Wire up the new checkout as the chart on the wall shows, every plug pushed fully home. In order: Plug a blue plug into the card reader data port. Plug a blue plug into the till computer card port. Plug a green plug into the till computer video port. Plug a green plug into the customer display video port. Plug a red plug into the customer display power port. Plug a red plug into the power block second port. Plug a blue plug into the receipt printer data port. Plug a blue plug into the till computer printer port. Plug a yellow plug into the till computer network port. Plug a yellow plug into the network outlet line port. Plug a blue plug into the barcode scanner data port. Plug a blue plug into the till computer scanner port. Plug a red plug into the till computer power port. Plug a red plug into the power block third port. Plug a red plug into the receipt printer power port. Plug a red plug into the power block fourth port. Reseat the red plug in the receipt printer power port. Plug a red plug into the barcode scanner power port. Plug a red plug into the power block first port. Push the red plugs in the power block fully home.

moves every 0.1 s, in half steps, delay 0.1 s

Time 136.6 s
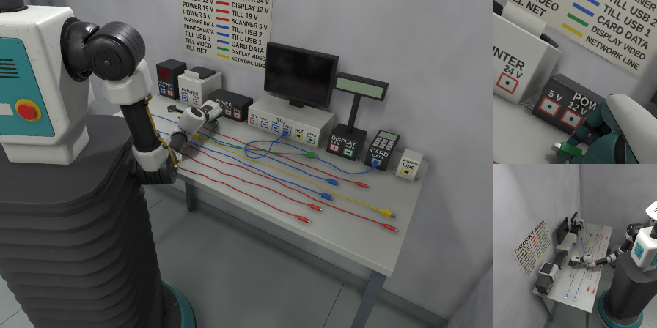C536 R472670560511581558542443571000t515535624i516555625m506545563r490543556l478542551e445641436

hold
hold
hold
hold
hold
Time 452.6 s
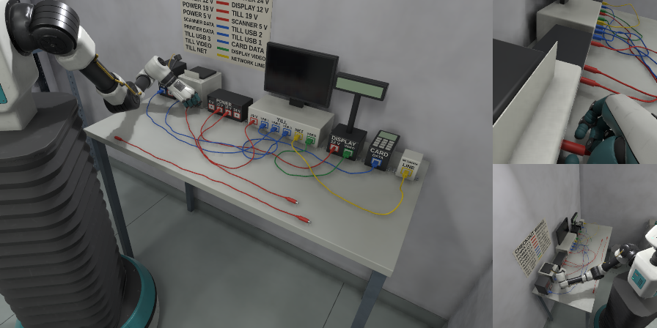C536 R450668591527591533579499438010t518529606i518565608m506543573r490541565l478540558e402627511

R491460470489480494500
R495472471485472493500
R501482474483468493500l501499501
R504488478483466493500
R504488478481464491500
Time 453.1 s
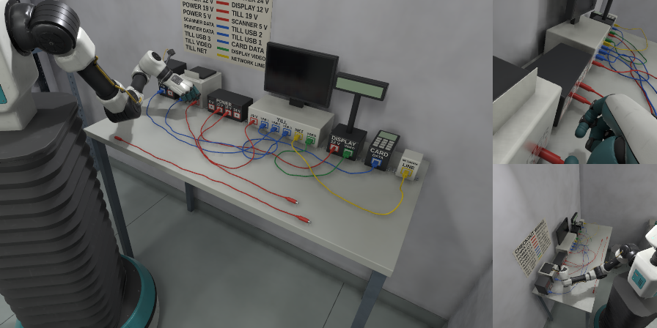C536 R449662584525593528589489457012t518527606i518567608m506543574r490540566l479539560e405632502

R502488478481464491500
R502488478481464491500
R502488478483464493500
R502488478483464493500
R502490478481466491500
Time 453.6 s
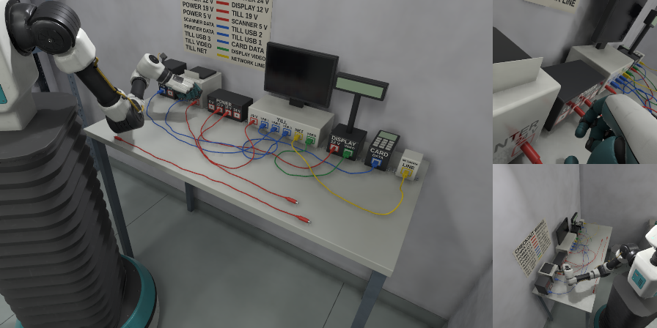C536 R450660579524595521597479486012t518527606i518567608m506543574r490540566l479539560e408635494

R502490478481466491500
R502490478481464491500
R502490478483464493500
R502492478483464493500
R502492480483464493500
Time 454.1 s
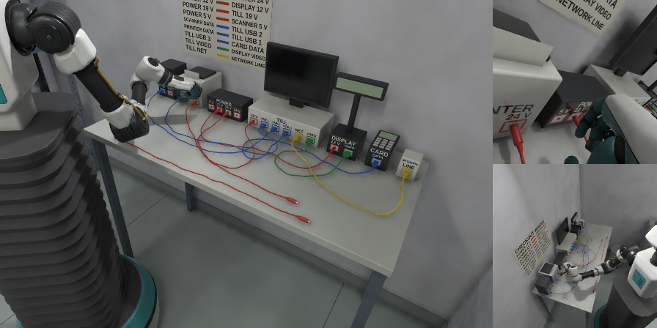C536 R451658574525596513594473521012t518527606i518567608m506543574r490540566l479539560e414636483

R502494478481464491500
R502496478481466491500
R502498478481466491500
R502498478481464493500
R502498478481464493500
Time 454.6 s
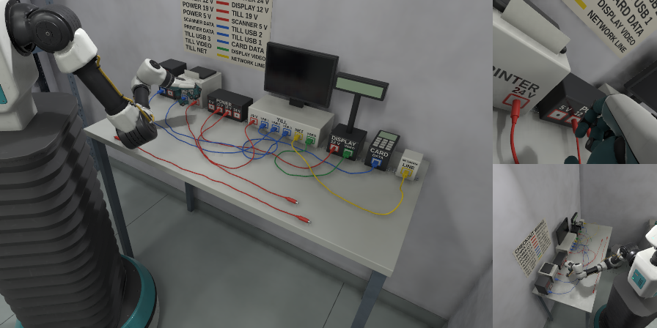C536 R452657568529595506580472553012t518527606i518567608m506543574r490540566l479539560e423634473

R500500478483466493500
R500502480483464493500
R500504480481464493500
R502504478481464491500
R500502478481466491500
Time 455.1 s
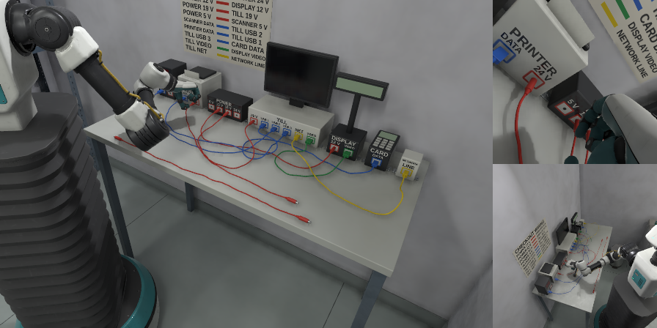C536 R453658562535594500557478579012t518527606i518567608m506543574r490540566l479539560e434628463

R500502478483466493500
R500502480483464493500
R502502478481464493500
R502502478481464493500
R502504480481466493500
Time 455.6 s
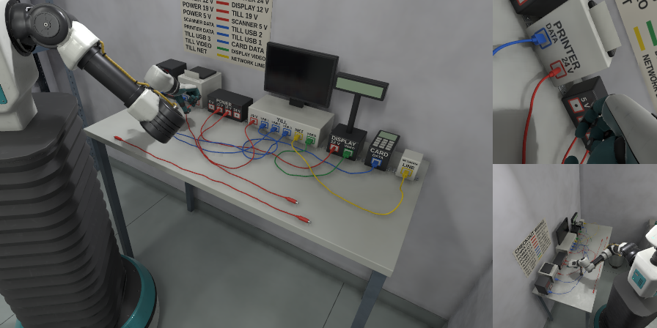C536 R454659556542591498528489595012t518527606i518567608m506543574r490540566l479539560e449615456

R499504482483468493500
R498502489489480496500
hold
R496498501500498500500
hold
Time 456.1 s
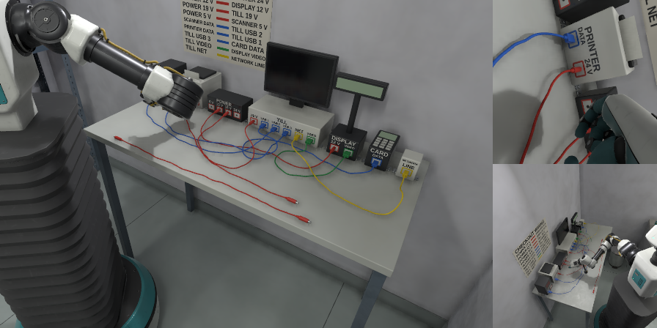C536 R455660552547588497506500600012t518527606i518567608m506543574r490540566l479539560e460598457

hold
hold
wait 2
R497498504
hold
hold
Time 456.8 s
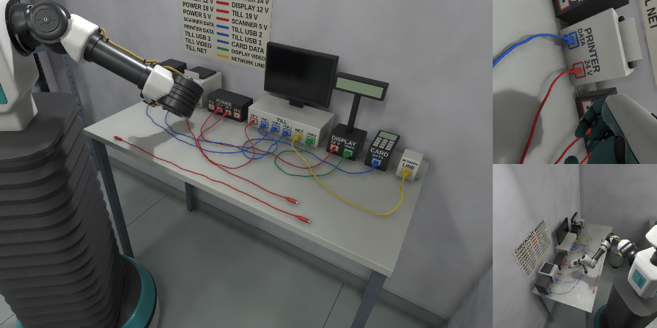C536 R455660552547588497506500600012t518527606i518567608m506543574r490540566l479539560e460598457

hold
B499499499
B497496494
B494492487
B491487481
B488483475
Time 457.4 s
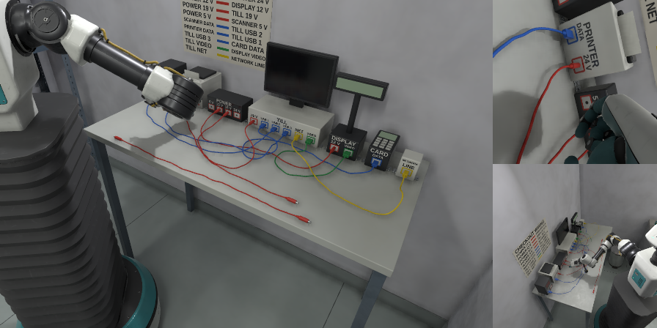C536 R459660548547588496509500600012t518527606i518567608m506543574r490540566l479539560e464598451

B485479469
B483475463
B481473458
B478471455
B476469452
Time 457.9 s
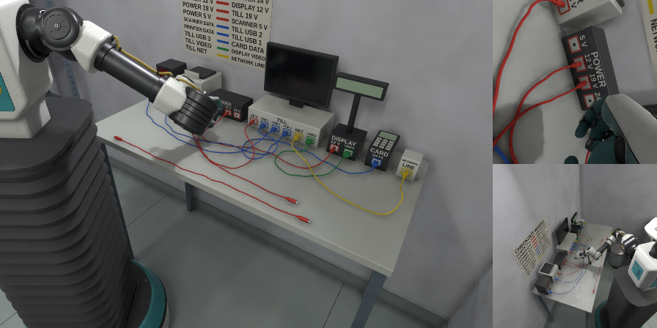C536 R481660528546588491520500598012t518527606i518567608m506543574r490540566l479539560e473598433

B476467450
B476467450
B476467450
B476468451
B477469452
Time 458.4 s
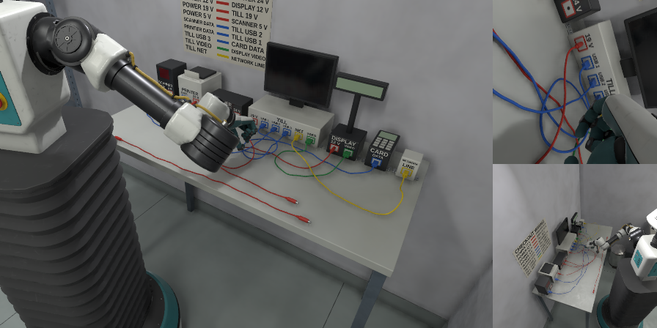C536 R510660490544588483537500593012t518527606i518567608m506543574r490540566l479539560e485598398

B478471455
B480473458
B482476463
B485478468
B488482474
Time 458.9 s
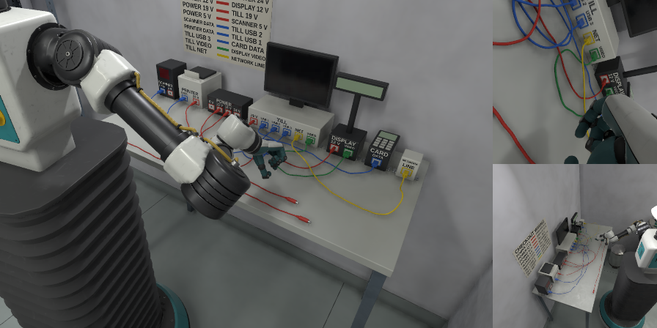C536 R530660450540588475553500585012t518527606i518567608m506543574r490540566l479539560e490598361

B491487480
B494491487
B497496493
hold
hold
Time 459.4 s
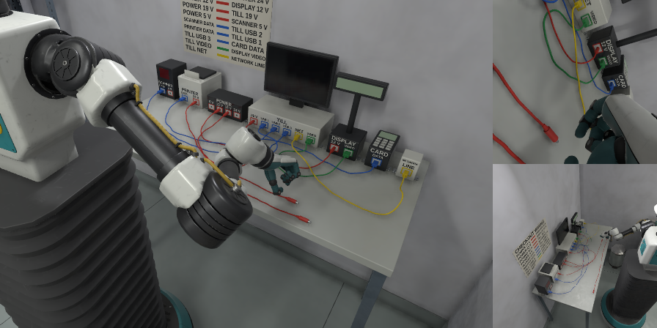C536 R535660437539588473557500582012t518527606i518567608m506543574r490540566l479539560e490598353

hold
hold
hold
hold
hold
